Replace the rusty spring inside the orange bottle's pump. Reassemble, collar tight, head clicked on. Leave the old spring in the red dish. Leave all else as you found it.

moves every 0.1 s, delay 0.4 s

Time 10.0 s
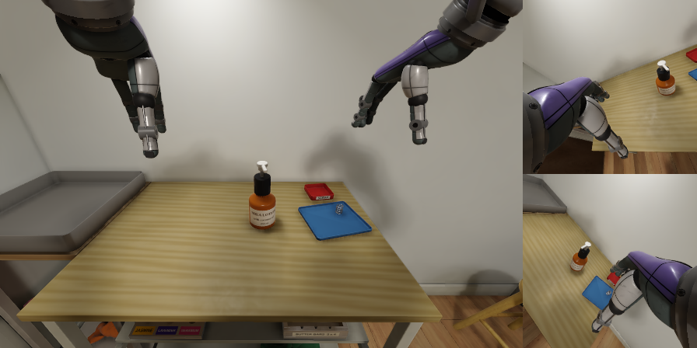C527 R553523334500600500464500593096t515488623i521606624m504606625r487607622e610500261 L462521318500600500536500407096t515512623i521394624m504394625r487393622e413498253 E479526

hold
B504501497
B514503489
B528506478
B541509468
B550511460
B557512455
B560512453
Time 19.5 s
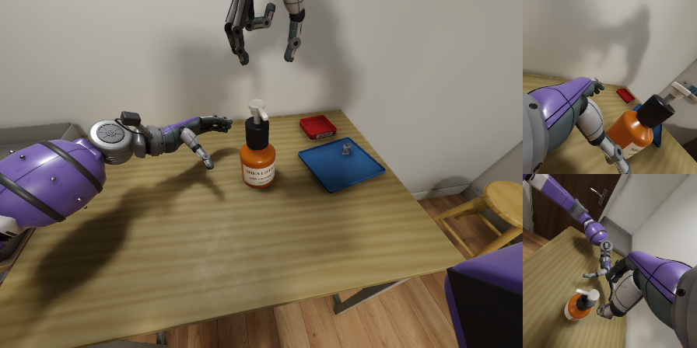C549 R499530339500600500401500488057t515510624i523583625m506583626r490540566e576496298 L477580343590541486485500401096t515533610i521374610m504374611r487373608e401561258 E485548

hold
hold
hold
hold
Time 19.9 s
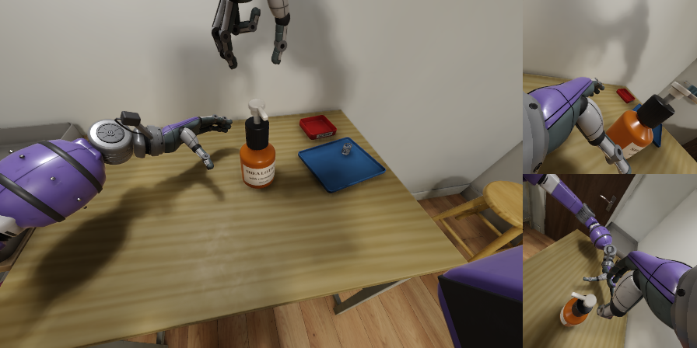C549 R497531339500600500402499482057t515510624i523583625m506583626r490540566e574497299 L477580343590541486484500401096t515533610i521374610m504374611r487373608e401561258 E485548

R500500501
R502500502501501500500
R505499503502501499500
R510498504504502499500
R514498506505504500500e513494491
R518498508506505500500e516492488
R522498508508505500500e518492487
R526498509509506500500e521493484
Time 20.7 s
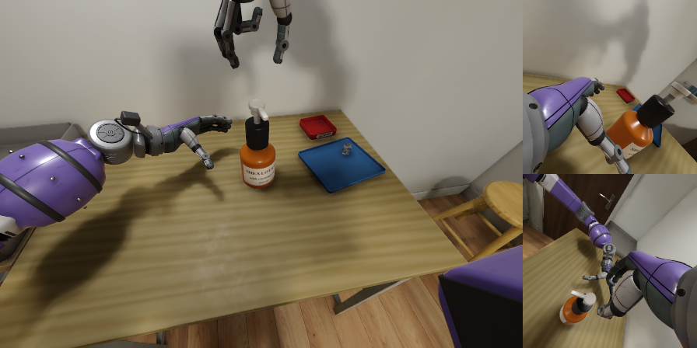C549 R499530340500600502401501484057t515510624i523583625m506583626r490540566e576497298 L477580343590541486485500401096t515533610i521374610m504374611r487373608e401561257 E485548

R530498509509507500500e523494482
R533498509510507500500e526497480
R536499508511507501500e528498477
R537501507511507502500e530500474
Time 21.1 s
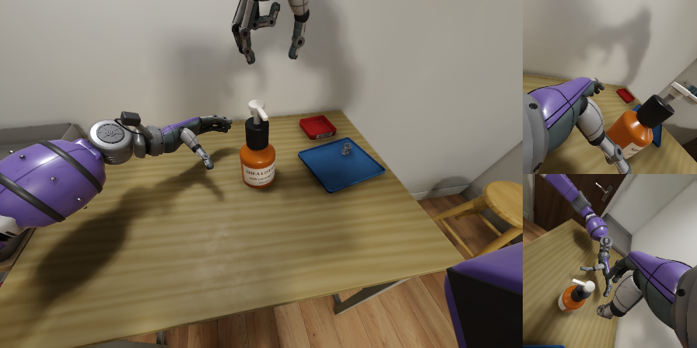C549 R507530344501599512400502491057t515510624i523583625m506583626r490540566e584493292 L477580343590541486485500401096t515533610i521374610m504374611r487373608e401561258 E485548

R537503504511507504500e531504473
R535505501511507505500e531509472
R533508498511506506500e531515471
R527510495510504508500e530520471
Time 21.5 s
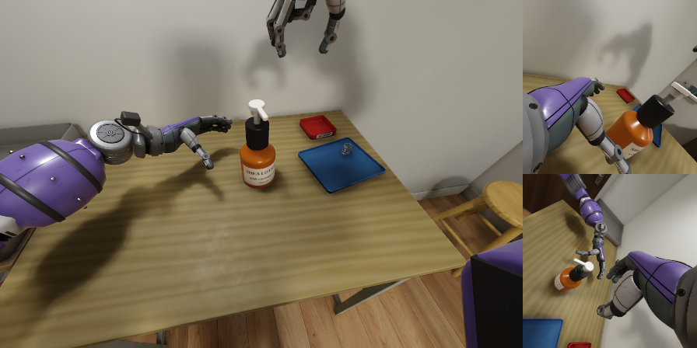C549 R522529348502596528400501502057t515510624i523583625m506583626r490540566e596493283 L477580343590541486484500401096t515533610i521374610m504374611r487373608e401561257 E485548

R519512492510502510500e528526474
R509514489510501512500e526531476
R498514485510499514500e522535479
R491510483509497514500e517538484
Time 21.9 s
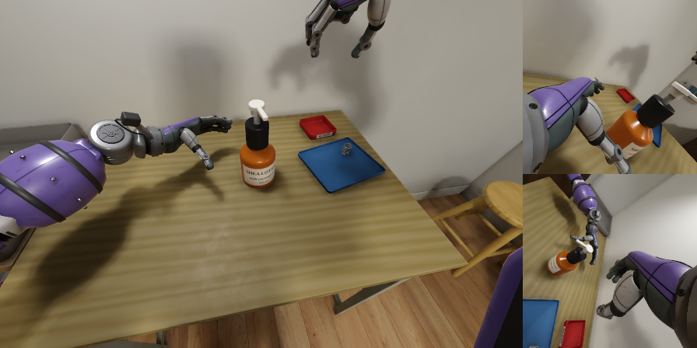C549 R537532349497590543401491511057t515510624i523583625m506583626r490540566e610499270 L477580343590541486484500401096t515533610i521374610m504374611r487373608e401561258 E485548

R497503485502498513500e513541489
R510497490493499510500e508539495
R517495492487498508500
R515494490485496508500e500531505 Le500500500
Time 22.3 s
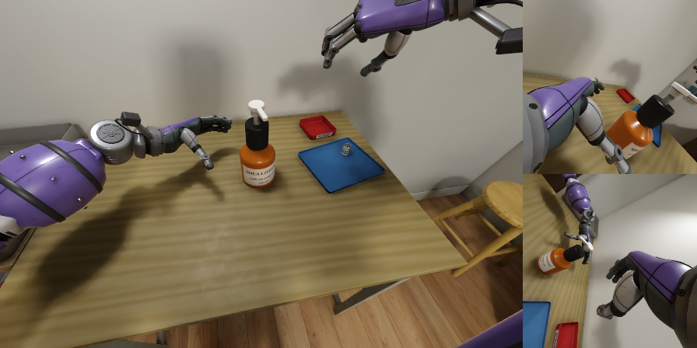C549 R538537344480580556405471508057t515510624i523583625m506583626r490540566e619514261 L477581343590541486485500401096t515533610i521374610m504374611r487373608e401561258 E485548

R509493487486492508500e496531510
R503491485487488507500e492529516
R499492483487486506500e489524520 L500500500
R495490481489483504500e486520524
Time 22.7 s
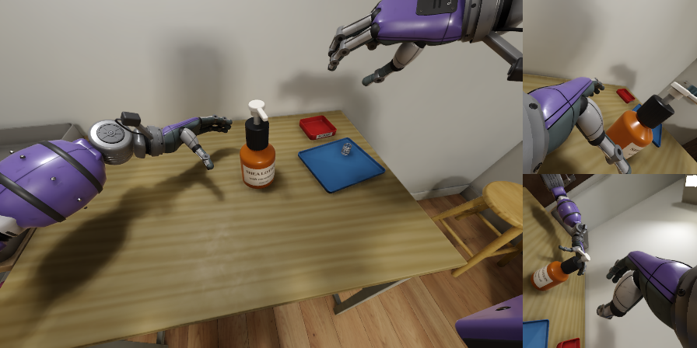C549 R541536339466582547410457510058t515510624i523583625m506583626r490540566e621530260 L477581343590541486485500401096t515533610i521374610m504374611r487373608e401561258 E485548

R492488480491481503500
R491485480492479501500
R491485479494477499500
R488487485495479498500e476500532
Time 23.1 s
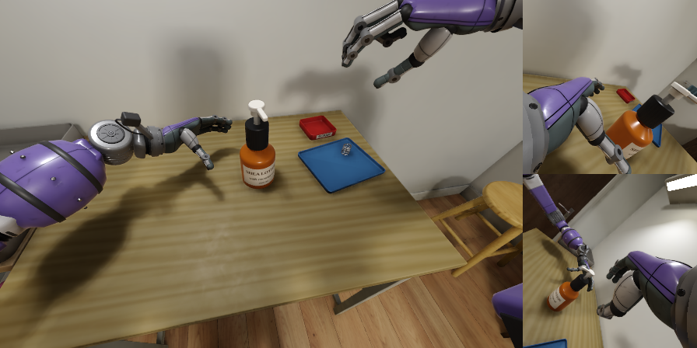C549 R542532331451584523414449502058t515510624i523583625m506583626r490540566e617541269 L477581343590541486484500401096t515533610i521374610m504374611r487373608e401561258 E485548

R479495500495487496500e474494532
R467503514495494493500e472491531
R461507520496498491500e471488529
R459508520498500490500e470487527
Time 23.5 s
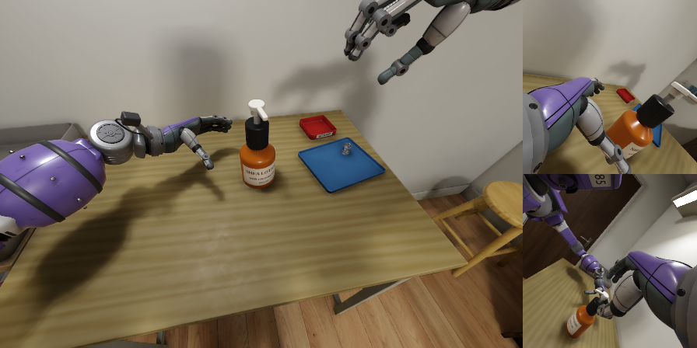C549 R537526321447585498417448480058t515510624i523583625m506583626r490540566e607544283 L477580343590541486485500401096t515533610i521374610m504374611r487373608e401561258 E485548

R460507517500501489500e472483523
R464506515501502488500e475478519
R468504513502502488500e476478516
R471503511503502489500e476479514
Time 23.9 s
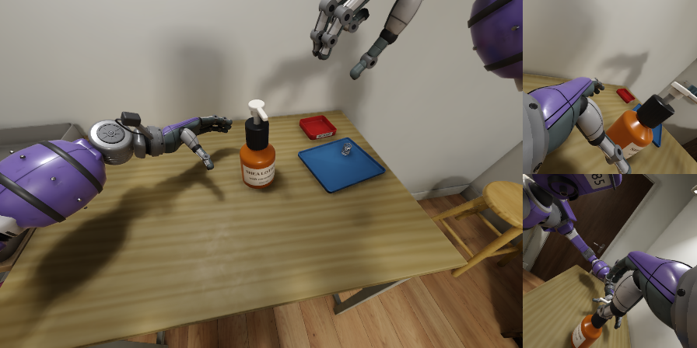C549 R524527327458590487414456476058t515510624i523583625m506583626r490540566e594539296 L477581343590541486484500401096t515533610i521374610m504374611r487373608e401561257 E485548

R474503509504503489500e480479510
R478502509504503489500e481478508
R482501508504503490500e483480506
R485500507505503491500e484483505
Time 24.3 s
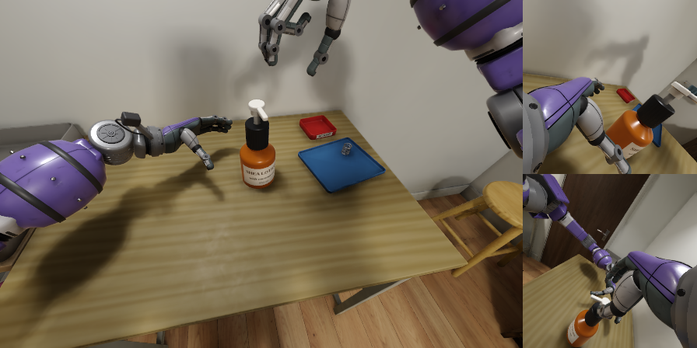C549 R509530333475596488407472477058t515510624i523583625m506583626r490540566e583530303 L477580343590541486484500401096t515533610i521374610m504374611r487373608e401561258 E485548

R488501506504502493500e488487503
R491500505504502494500e491488501
R494500504503502495500e494490500
R496500503502501497500
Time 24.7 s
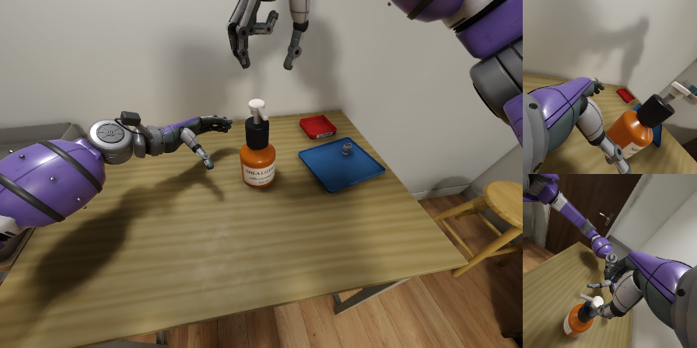C549 R501531337490599494403489480058t515510624i523583625m506583626r490540566e575521306 L477580343590541486484500401096t515533610i521374610m504374611r487373608e401561258 E485548

R497499502501501498500
hold
hold
hold
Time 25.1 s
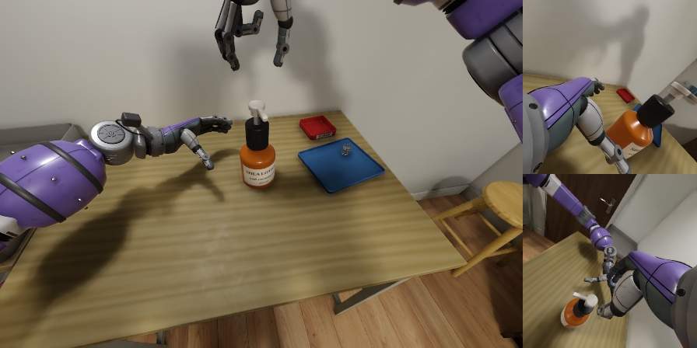C549 R497531339499600499402499482058t515510624i523583625m506583626r490540566e571517307 L477581343590541486484500401096t515533610i521374610m504374611r487373608e401561258 E485548

R501506499 L508502497t500495504i500506505m500504504r500505504
R501513497 L517504494t500490507i500512508m500510508r500511508
R502516497 L525506492t500488508i500513509m500512509r500512509
R502515497 L529507492499500499500i500513508m500513508r500512508
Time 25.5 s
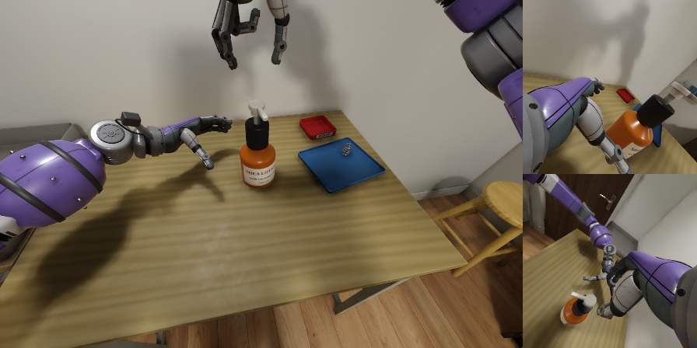C549 R497531340500600500401500483058t515510624i523583625m506583626r490540566e571517307 L477581343590541486484500401096t515533610i521374610m504374611r487373608e401561258 E485548

R501515497 L529509493i500511507m500512507r500512507
R501513497 L526510495500500500500t500497501i500511505m500512504r500512504
R500508499 L522509496t500497502i500512503m500512502r500512502
L517507497t500493504i500510502m500511501r500511500e505499506
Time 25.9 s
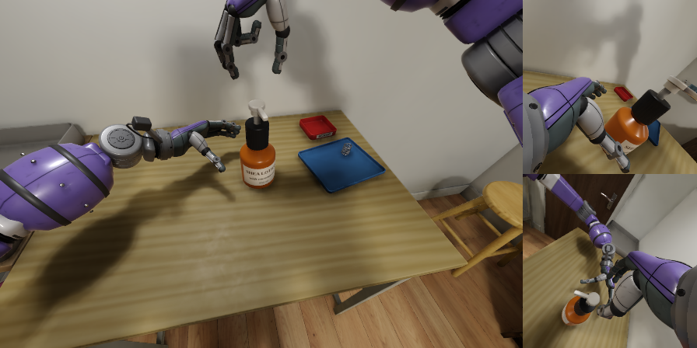C549 R497536339500600500401500483058t515510624i523583625m506583626r490540566e574520307 L485583341590541486485500401096t515523617i521385619m504384620r487384616e402562258 E485548

R500500500 L509504499t500493504i500509500m500512500r500512500e502497504
Lt500489504i500511500m500512500r500512500
Lt500488502i500511500m500512500r500513500
Lt500494501i500512500m500498500r500511500
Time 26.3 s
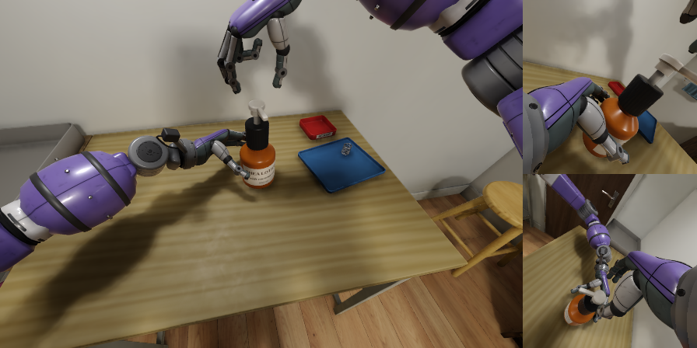C549 R498541338500600500401500483058t515510624i523583625m506583626r490540566e575523307 L496586338590540486484500401096t515518620i521401625m504399625r488399621e405563261 E485548

Lt500496501i500502500m500501500r500501500
Lt500483504i500506500m500504499r500502500
Lt501468504i500512500m500509499r500503500
Lt501468503i500516499m500508499
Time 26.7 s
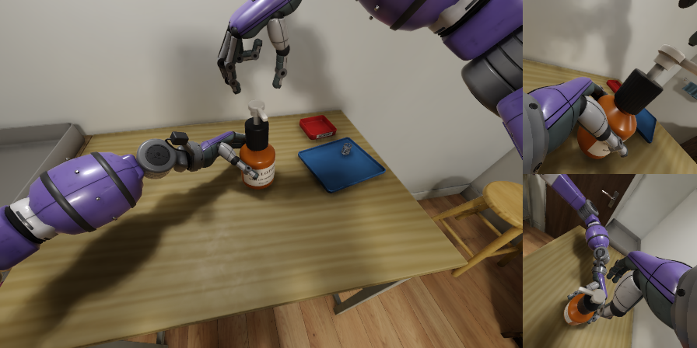C549 R498540338500600500401500483058t515510624i523583625m506583626r490540566e575523306 L497587338590541486484500401082t515509624i521412626m504411625r487412621e406562261 E485548

Lt501467502i499521498m500513498
Lt500470502i499522498r501506500
hold
hold
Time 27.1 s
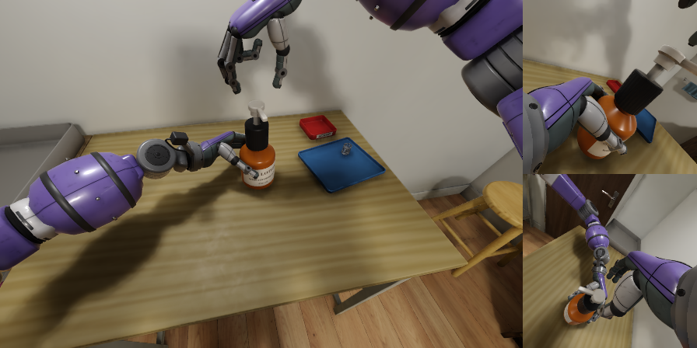C549 R498540338500600500401500483058t515510624i523583625m506583626r490540566e575523307 L497587338590540486484500401079t515505625i521411626m504411625r487411622e406562261 E485548

R499506500t500505500i500495500m500495500
R498513499501500500500e504504499
R499517499t500505500i500495500m500495500e506505498
R500516500t500504500i500495500m500494500
R499515500t500504500i500495500m500494500
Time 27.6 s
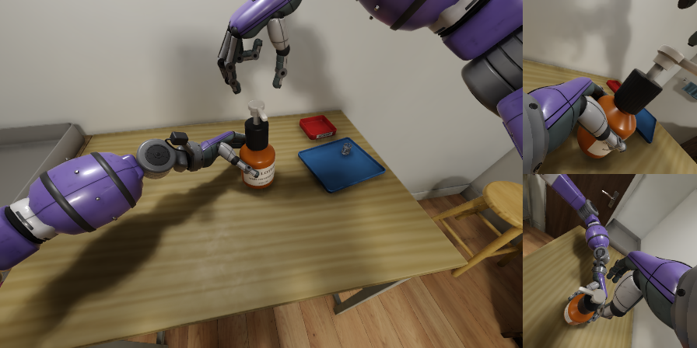C549 R498541338500600500401500483056t515511624i523582625m506582626r490540566e575523307 L497587338590541486484500401077t515504625i521412625m504411625r487411622e406562261 E485548

R499513500t500504500i500495500m500494500
R500507500t500504500i500495500m500494500
Rt500504500i500495500m500494500
Rt500504500i500495500m500494500
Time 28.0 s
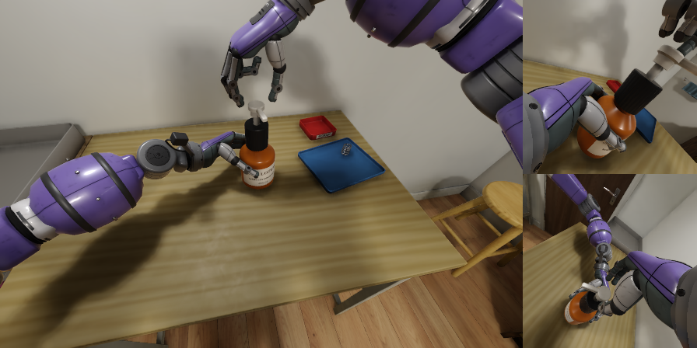C549 R497549337500600500401500483042t515517624i523575625m506574626r490540566e577526306 L497587338590541486484500401077t515504625i521412625m504411625r487411622e406563261 E485548

R500500500t500505500i500495500m500494500
Rt500505500i500495500m500494500
Rt499500500i500495500m500499500
Ri500497500
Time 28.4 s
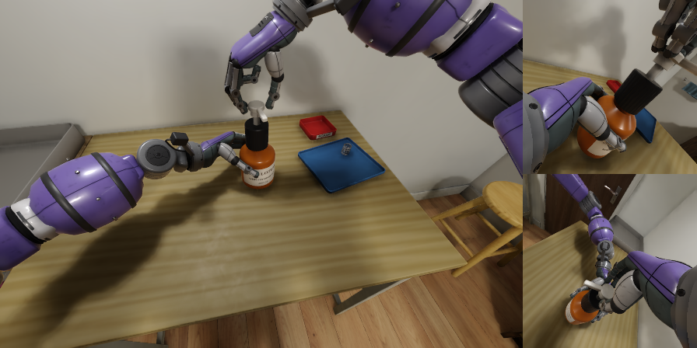C549 R497551337500600500401500483031t515522625i523569625m506567626r490540566e577527306 L497587338590541486484500401077t515504625i521412625m504411625r487411622e406563261 E485548

Rt501514497i499495498m500493497r500500499
Rt502527492i499490496m499487494r500500497
Rt503527492
Ri499489497m499487495r500500497
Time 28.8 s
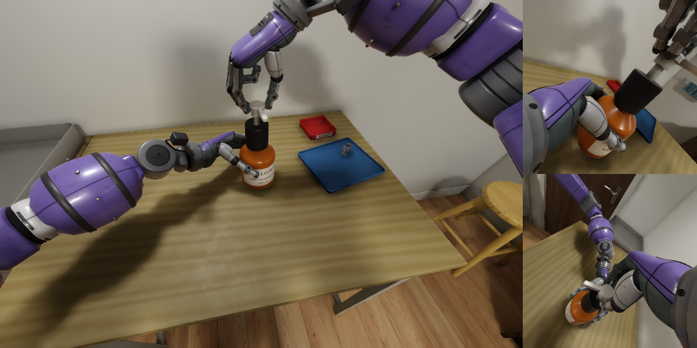C549 R497550337500600500401500483027t515522625i524565626m506564626r490540566e577527306 L497587338590541486484500401077t515504625i521412625m504411625r487411622e406563261 E485548

Rr500500497 Lt501471502m501513499r500506500
Ri498488496
Ri498488496r500500497
R500499500 L500501500
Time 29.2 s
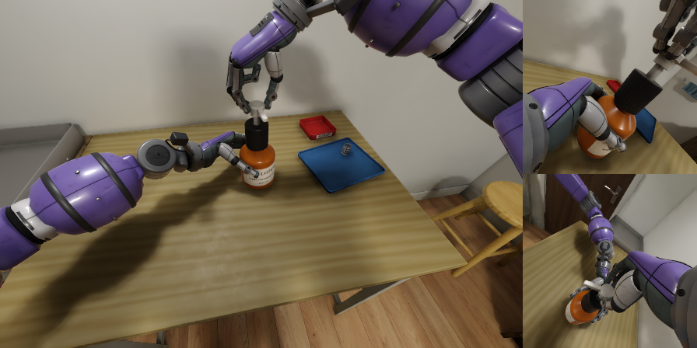C549 R497551337500600500401500483023t515526624i524565625m505563625r490540563e577527306 L497587338590541486484500401077t515504625i521412625m504411625r487411622e406563261 E485548

R500497500r500501497 L500502500
R500493500 L500504500
R500491500t502526491i498488496m500487494r500501498
R499488500t503529489i498486495m500485493r500501498
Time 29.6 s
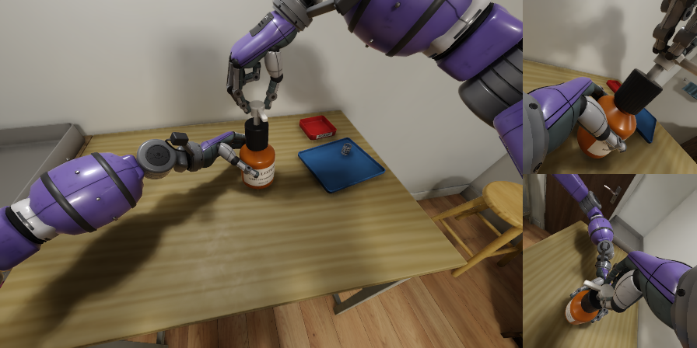C549 R497550337500600500401500483023t515525624i524564625m505563626r490540560e577527306 L497587338590541486484500401077t515505625i521412625m504411625r487412622e406563261 E485548

R499486499t503532488i498484495m500484492 Lt497471502i499520498m500512499
R500485499t503533487i498483494m500483492r500501499
R501488500
R500489501
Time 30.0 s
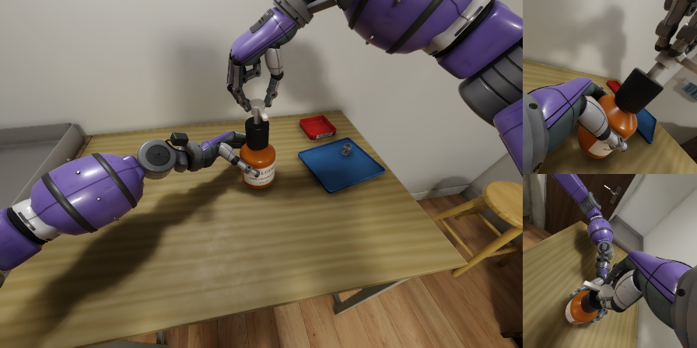C549 R497549338500600500401500483023t515526624i524564625m505563626r490542557e577526306 L497587339590540486484501401077t518505625i521413625m505412625r488412622e406563261 E485548

hold
R500498500
hold
hold
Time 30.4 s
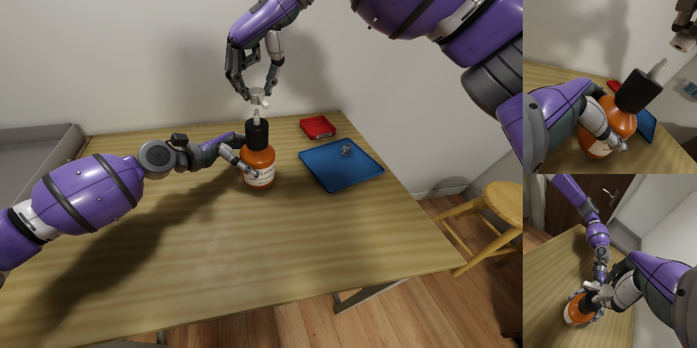C549 R497542338500600501401500483022t515526624i525564625m506563626r490543556e576524307 L497587339590540486484501401077t516505625i521413625m505412626r487412622e406563261 E485548

R506501494500503500500t504531488i496485494m499484492r500501500 Lt497472502r501506500
R514500486500508500500t503527491i496487496m499486494
R523499478500513500500t503524492i497488496m499487494e536499483
R527500473499516500500t502523493i498489497m500488495e542498477
R526506473499518501500t502521493m500489495
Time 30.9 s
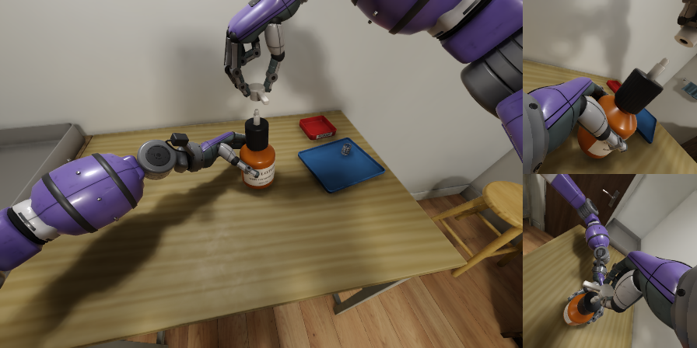C549 R498542336500600501401500484022t515526624i525564625m506563626r490543556e577523306 L497587339590540486484501401077t516505625i521413625m505412626r488412622e406563261 E485548

R522514477499518501500t502520494i499489497
R517525483499518500500t501519495i499490497m499490496
R512535488499518499500
R509540491499518500500t501519495m500491496
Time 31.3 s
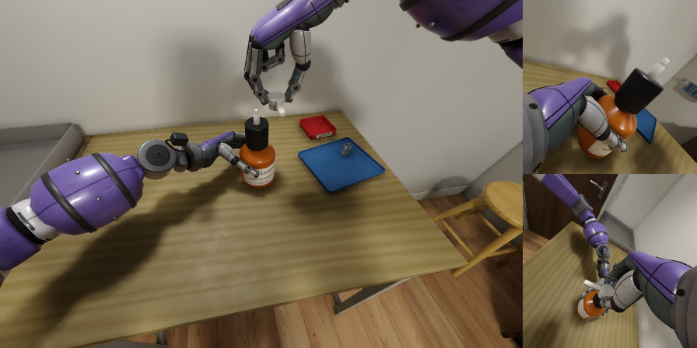C549 R508542326500600501400500507023t516526624i523565625m506563626r490544556e593523297 L497587339590541486485501401077t516505625i521413625m505412626r488412622e406563261 E485548

R508543492500518500500
R508544493500519500500
R507543493500518500500t501518495i498491497
R507544493499518500500
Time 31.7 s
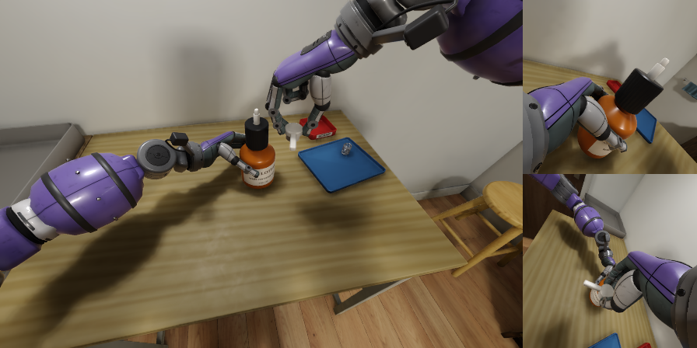C549 R514556319500600500406500534023t516525624i524564625m506563626r490544556e604528288 L497587339590540486485500401077t516505625i521413625m505412626r488412622e406563261 E485548

R506544493499519500500e507509492 Lt496472502
R506544494500519500500
R504540496501517500500
R502534498500514500500
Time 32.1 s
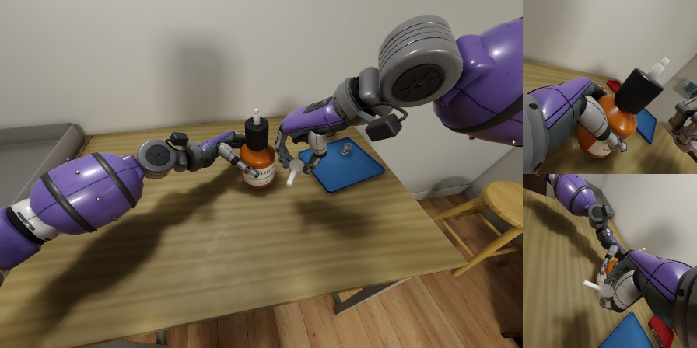C549 R518575316500600499419500558023t516525624i523564625m506563626r490544556e609533282 L497587339590541486485500401077t516505625i521413625m505412626r488412622e406563261 E485548

R501526500500511500500
R500518501500506500500
R500512501
R500506501
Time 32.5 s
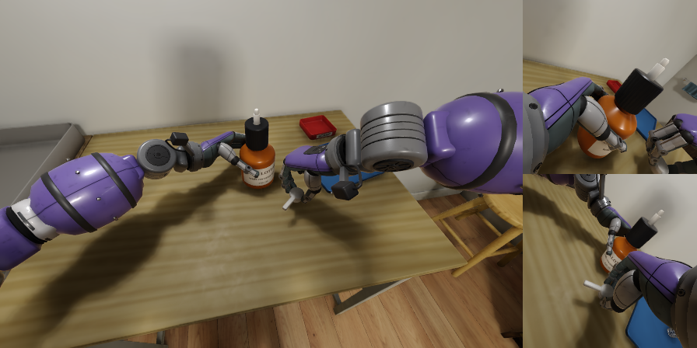C549 R519593314499600499436500577023t516525624i523564625m506563626r490544556e609539281 L497587339590540486485500401077t516505625i521413625m505412626r488412622e406563261 E485548

hold
hold
Rt500514497i499494499m500494498
Rt500505499i500498499m500498499
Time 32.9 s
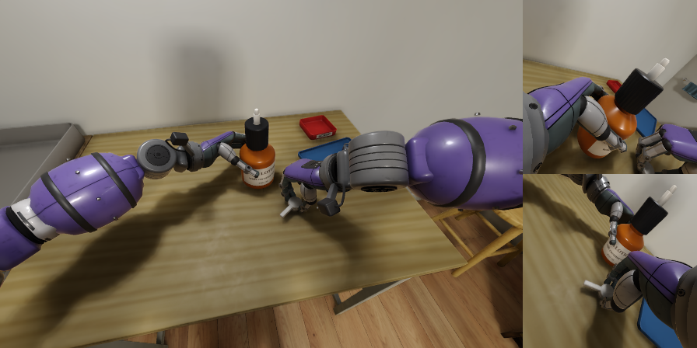C549 R519598314499600499441500580023t516525624i523564625m506563626r490544556e609541281 L497587339590540486485500401077t516505625i521413625m505412626r488412622e406563261 E485548

R500501500500499500500t500499500i500501500m500501500
Rt500499500i500501500m500501500
Rt500498500i500502500m500502500
R500500501500501500500t500498500i500502500m500502500 Lt496473503
R500491501500505500500t500495500i500506500m500507500r500499501
